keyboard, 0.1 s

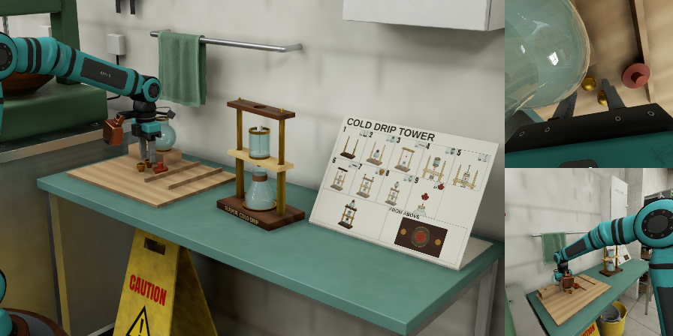R -339 637 2063, 0 100 0, 60 0 -80, 47. Camera 1466, 0 31 95, 100 0 0

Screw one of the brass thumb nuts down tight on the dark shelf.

> f1
